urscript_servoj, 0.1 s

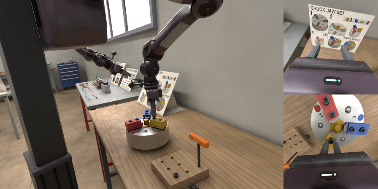R joints 76 23 -120 105 -58 -21 -151, 334 -76 933, 0 0 -100, 65 76 0, 15. L joints 87 82 -132 106 11 -14 -95, 540 374 1060, 81 -15 -57, -18 -98 0, 70. Torso joints 935. Base. Camera -198 -628 1232, 63 73 -26, 74 -67 -10
servoj([1.3322, 0.4066, -2.0879, 1.8254, -1.0195, -0.3600, -2.6360]) # right
rq_move(221) # right
servoj([1.5138, 1.4337, -2.3023, 1.8561, 0.1892, -0.2524, -1.6558]) # left
rq_move(93) # left
set_torso([0.935])
set_base([0.000, 0.000, 0.0000])

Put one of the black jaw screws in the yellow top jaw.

servoj([1.3130, 0.3982, -2.0992, 1.7979, -0.9953, -0.3682, -2.6569]) # right
rq_move(255) # right
